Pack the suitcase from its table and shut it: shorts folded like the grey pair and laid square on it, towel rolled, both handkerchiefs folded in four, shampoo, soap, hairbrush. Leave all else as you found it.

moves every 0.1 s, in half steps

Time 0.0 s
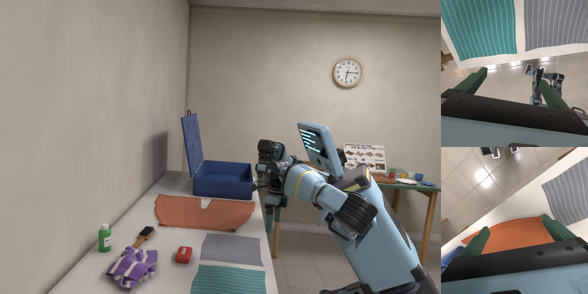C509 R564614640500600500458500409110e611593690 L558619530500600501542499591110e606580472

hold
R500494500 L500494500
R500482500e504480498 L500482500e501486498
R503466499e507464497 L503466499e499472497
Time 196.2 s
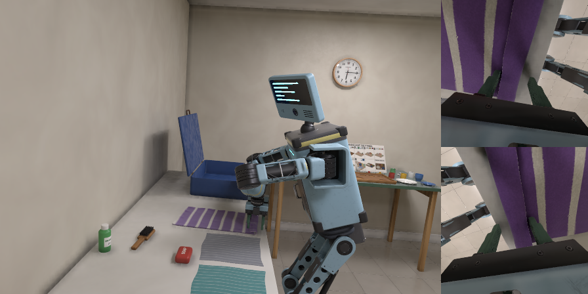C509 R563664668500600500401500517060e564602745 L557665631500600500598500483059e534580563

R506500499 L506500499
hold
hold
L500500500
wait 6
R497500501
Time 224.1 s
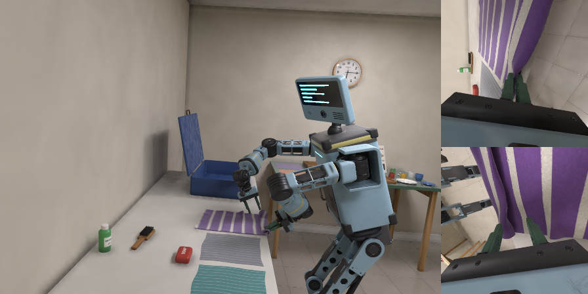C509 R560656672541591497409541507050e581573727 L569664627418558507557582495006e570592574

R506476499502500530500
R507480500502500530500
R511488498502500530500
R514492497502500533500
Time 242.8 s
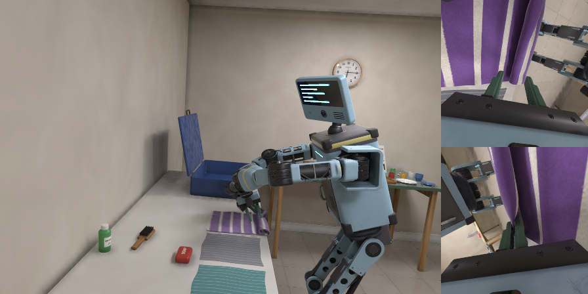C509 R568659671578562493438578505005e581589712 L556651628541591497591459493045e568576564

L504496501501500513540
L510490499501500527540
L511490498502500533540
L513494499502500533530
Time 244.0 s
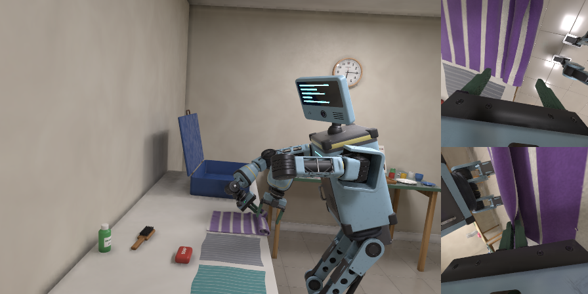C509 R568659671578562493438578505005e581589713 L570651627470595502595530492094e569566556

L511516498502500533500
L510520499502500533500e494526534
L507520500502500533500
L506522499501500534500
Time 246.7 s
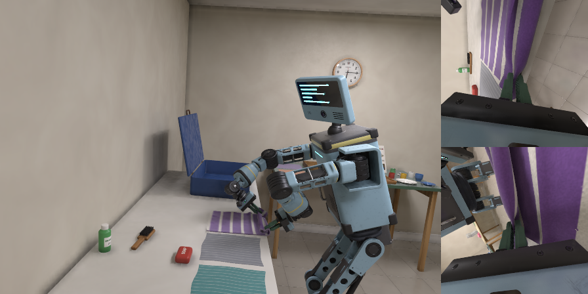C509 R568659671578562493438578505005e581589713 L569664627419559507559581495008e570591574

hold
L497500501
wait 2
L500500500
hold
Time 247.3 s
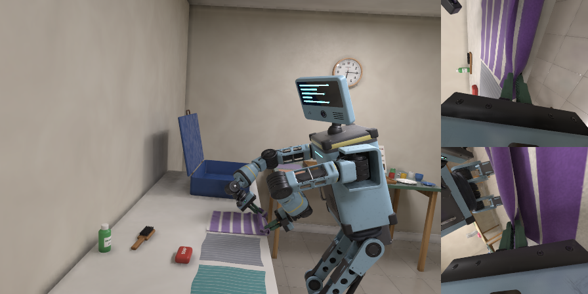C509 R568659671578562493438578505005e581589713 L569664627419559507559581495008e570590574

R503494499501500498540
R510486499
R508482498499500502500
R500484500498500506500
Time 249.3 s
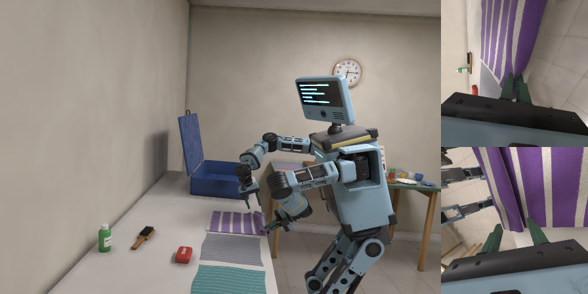C509 R559650671537593497408537508052e582565728 L569664627419559507559581495008e570590574

R510488499502500533540
R514492497502500533529
R518496498502500533500e509454511
R524500497504500534500e508454506
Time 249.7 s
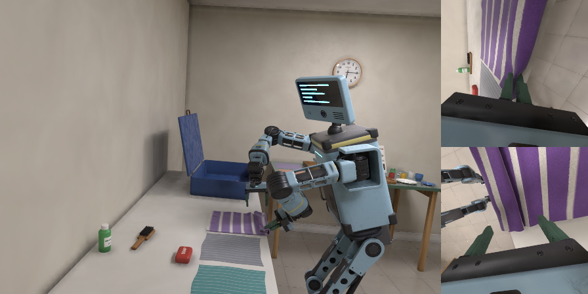C509 R563648671510600499401510508096e584555732 L569664627419559507559581495008e570590574

R531502497504500534500e507472507
R536504497504500534500e506488509
R533506498503500536500e502496501
R528508495503500536500e496498492
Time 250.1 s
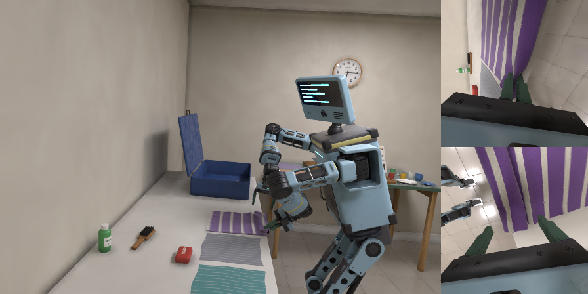C509 R570650671483599502402483508096e585551733 L569664627419559507559581495008e570590574

R522510496502500533500e492508483
R516510498504500534500e490516483
R511516498503500536500e487530477
R511520498503500536500e484542470
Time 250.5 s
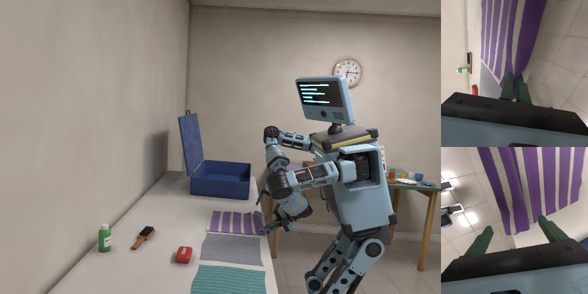C509 R574652670458591504410458508096e583555729 L569664627419559507558581495008e570590574

R507520497502500533500e485544468
R506524499503500531500
R501522498503500531500
R500524500502500530500
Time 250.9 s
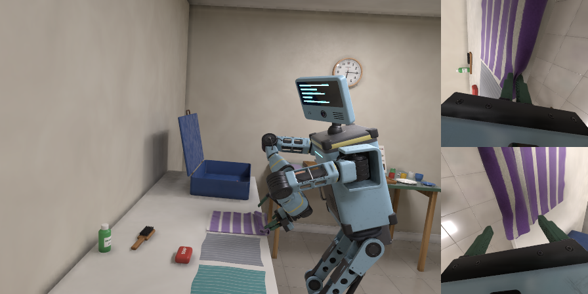C509 R574657670438578505422438507096e580566722 L569664627419559507559581495008e570590574

R496524502503500528500
R494524501502500526500
R491524499502500526500e497542464
R488520499502500523500e495524453
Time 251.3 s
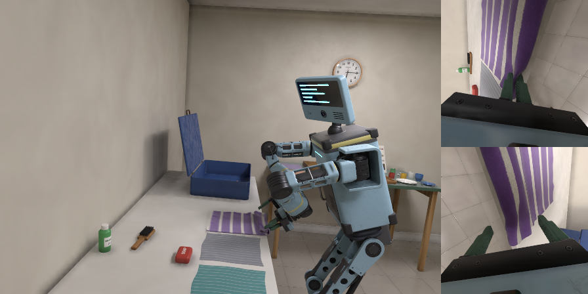C509 R573663670424564506436423506096e579577715 L569664627419559507559581495008e570590574

R492512502501500513500e496508466
R497504501
hold
hold
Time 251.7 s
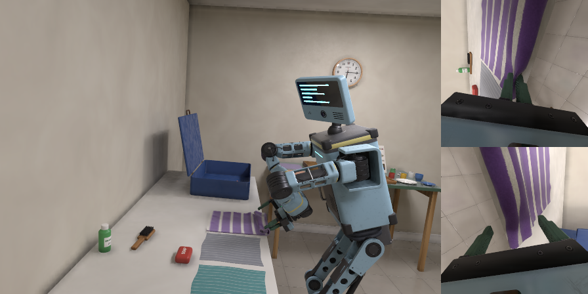C509 R572663670421562507439421505096e579578710 L569664627419559507559581495008e570590574

R500500500500500500460
R500500500500500500460
R500500500500500500460
R500500500500500500460
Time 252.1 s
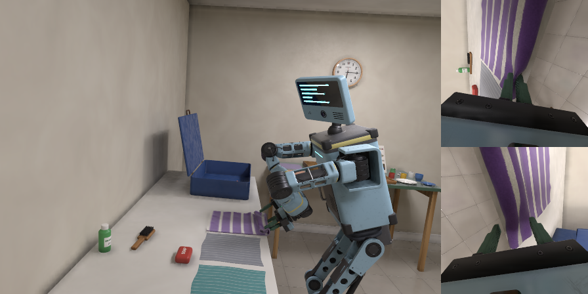C509 R572663670421561506439421506054e579578710 L569664627419559507559581495008e570590574

R500498500500500500460
R500500500500500500460
R500500500500500500468
hold
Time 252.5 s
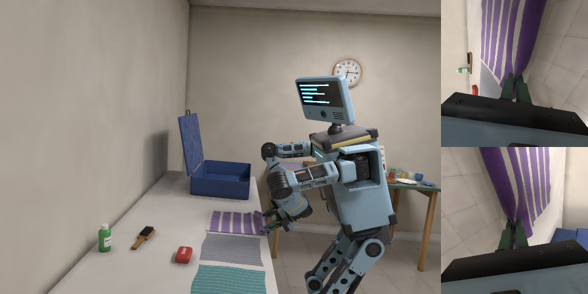C509 R572663670421561506439421506006e579578710 L569664627419559507559581495008e570591574

hold
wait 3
R497500501
R497498501
hold
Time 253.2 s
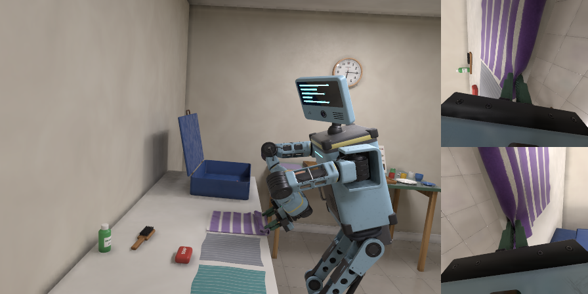C509 R572663670421562506439421505006e579578711 L569664627419559507559581495008e570591574

hold
hold
R510494499501500496500 L511494498498500492500
R523490498501500491500 L524490497498500484500
R528490497499500487500 L528492497499500480500
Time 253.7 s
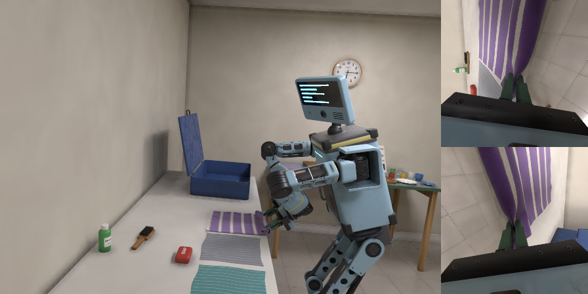C509 R574662670424564507436423505006e579577711 L571662626423563506563577495008e569589573

R527496496498500482500 L527498499498500477500
R524498497498500477500 L526498498498500474500
R523500498498500474500 L523500498499500473500e496480481
R518500498497500472500 L518500498499500473500e496476481
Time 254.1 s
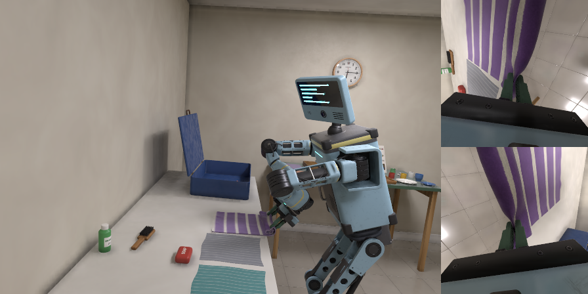C509 R580661670434575506425434506006e579573715 L577662626435576505576565494008e569586569

R513500499497500469500 L513500499498500470500
R504498501498500467500e509470544 L506498502498500470500
R500496500498500467500e514482555 L500496500497500469500
R497492501497500469500e517490557 L497492501498500467500
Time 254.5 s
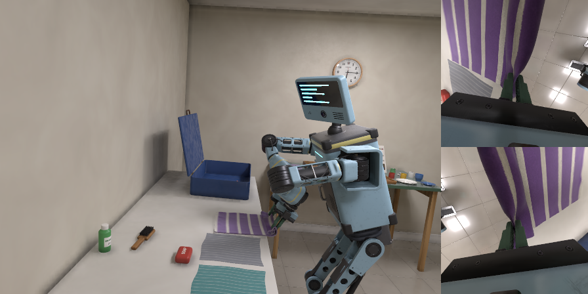C509 R581661669451587505413451507006e580567724 L579662626451587504587549493008e568580563

R496490502497500469500e516490552 L497490501498500467500
R496490502498500467500e512482539 L497488501498500467500
R494490501496500466500e510474524 L494488501498500467500
R493490500496500466500 L494488501499500466500
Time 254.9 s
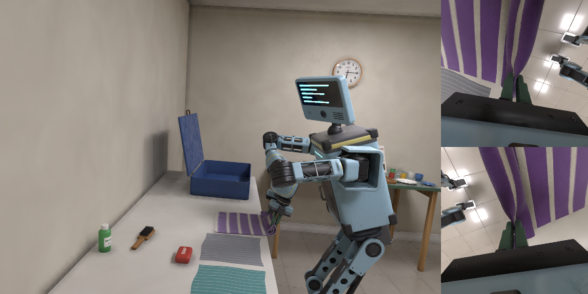C509 R580658670476597502403476508006e583564732 L578659626476597501597524492008e569574558

R494492501497500464500 L494492501497500464500
R494494501497500464500 L493494500497500464500
R492496502497500464500 L493496500498500463500
R492498502497500462500 L492496502498500463500
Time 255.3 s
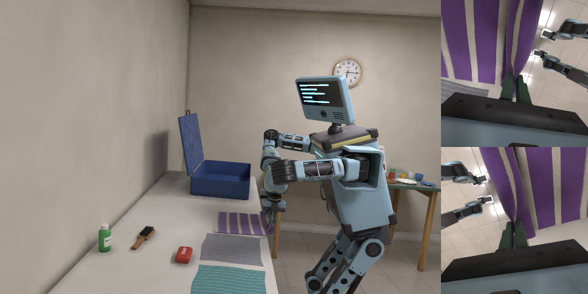C509 R579657670502600500400501508006e584561735 L576658626502600500600498492008e569572555

R490498501495500461500 L492498502498500463500
R489498502497500462500 L490498501498500463500
R491498503497500462500 L490498501497500462500e497518515
R490500501498500463500 L490498501497500462500e497520522
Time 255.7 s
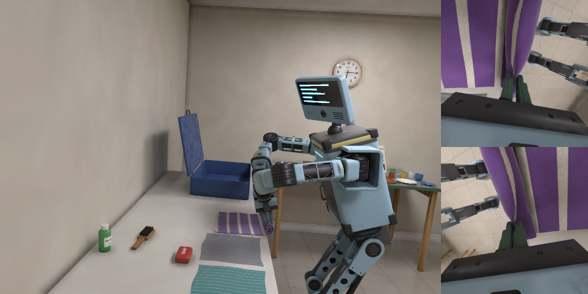C509 R576656670530595497405530508006e584567734 L574657626530595498595470492007e569575556

R492500502498500463500 L489500502497500462500e498526525
R492502502498500463500 L490502501498500463500
R492504502497500464500 L491504499497500464500
R492504502497500464500 L490504501496500466500
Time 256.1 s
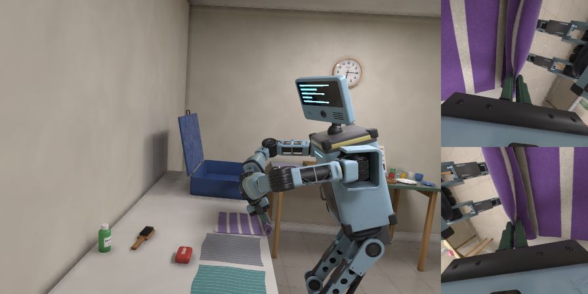C509 R574656670555584496417555507006e582575729 L571657626555584496583445493007e569582562

R492508502497500464500 L492506502497500464500
R493510500497500464500 L493510500497500464500
R492510502497500464500 L493510500497500464500
R493512503499500466500e497544436 L493512500498502467500
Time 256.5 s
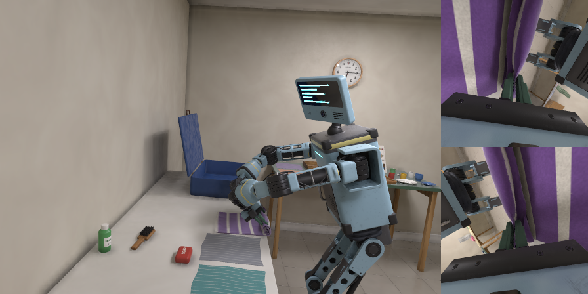C509 R572658670575566494434575506006e581586719 L569659627575566494566425495007e570591572

R494512501497500469500e500542432 L493512500498502470500
R496506499498500482500e503530456 L496506499499500480500
hold
L500500500
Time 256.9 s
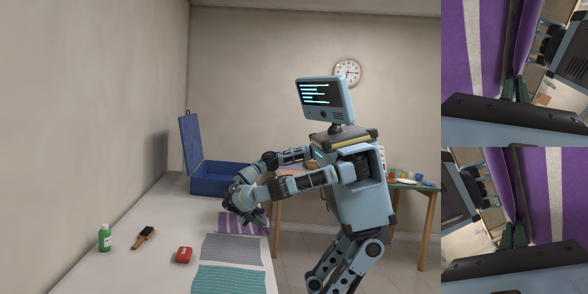C509 R571660670584554493446584505006e582592710 L568660627584554494554416495007e572596581

hold
hold
R493502503 L493502500
R486502503 L486502500
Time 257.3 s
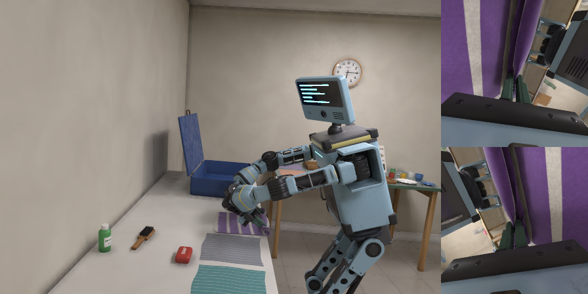C509 R570660671583555493445584505006e582592710 L568660627583555494555416495007e572597582

R483502501 L483500501
R482502502 L483500503499500502500
R483502503 L482502502
R483502503502498501500 L483502501
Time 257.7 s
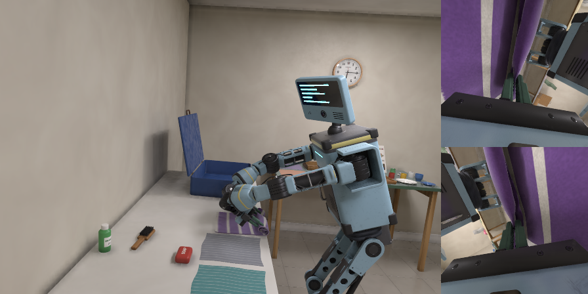C509 R567660671583555493445584505006e582594704 L564661627583555494555417496007e573597587

R483502501 L483502501
R484500502 L484502502
R492500502500500500500
L497500501
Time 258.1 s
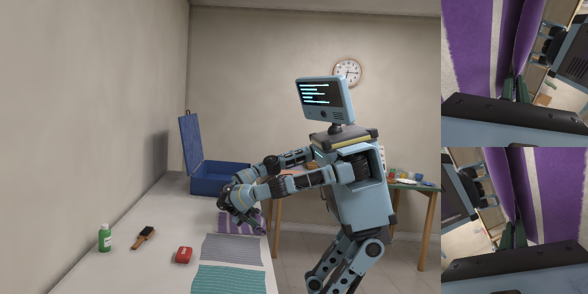C509 R563660671583556493445583505006e583596699 L561661628583556494555417496007e574598593

hold
hold
R506502499500500500500 L506502499501500503500
R510504499499500502500 L511502498
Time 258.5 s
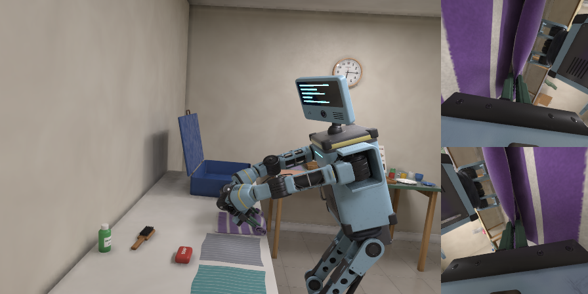C509 R564660671583556494444583505006e582595700 L561661628582556493556417496007e574598591

R513502499 L513502499
R513502499501500503500 L513502499500500500500
R508502498
hold
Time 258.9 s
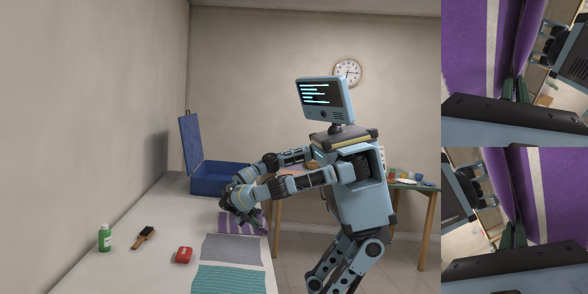C509 R566661671581558494442582505006e582593705 L563662627582557493557418495007e573597587

L500502500500500500500
hold
hold
L508488498501500503538e490482479
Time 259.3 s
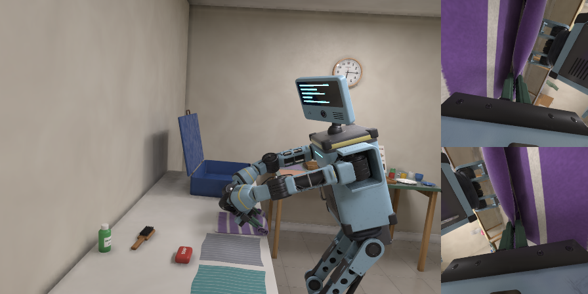C509 R566661671582558493443582505006e582593705 L563662627582557493557418495007e573597587

L513478499499500504500e485472461
L506478499500500507500
L494486501502500508500
L482486502502500511500
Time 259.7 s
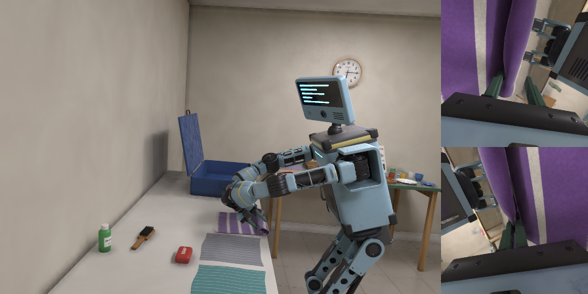C509 R566661671582557494443582505006e582593705 L565658627579561493560420495045e570592580

L476490503501500513500
L472492503500500514500
L467492502501500517500
L469490503502500523500
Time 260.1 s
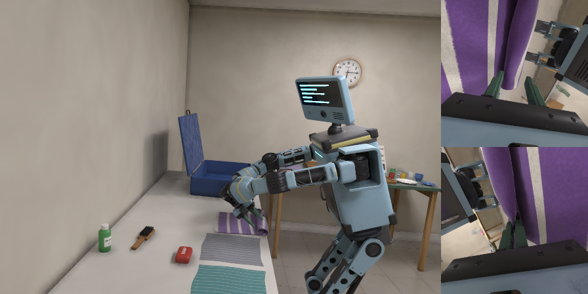C509 R566661671582558494443582505006e582593705 L559656628573568494568427495045e569588579

L472488503503500528500
L476486500503500531500e492456466
L483484501502500533500
L492484502502500533500
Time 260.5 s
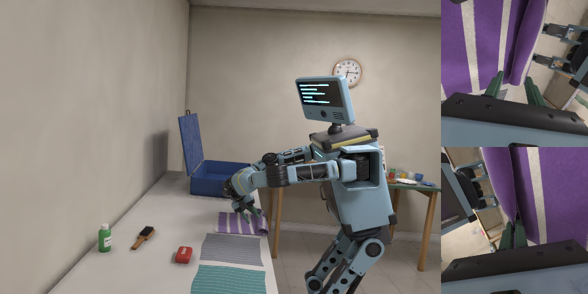C509 R566661671582558493443582505006e582593705 L553653628556583495582444493045e567580572

L500486500502500530500
L503490499502500518500
hold
L500500500500500500500
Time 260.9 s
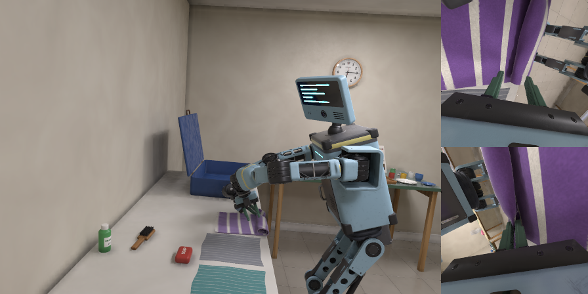C509 R566661671582558494443582505006e582593705 L553651628541591497591459492045e567575566

hold
L500498500499500502540
L504494501501500513540
L510488499502500526540
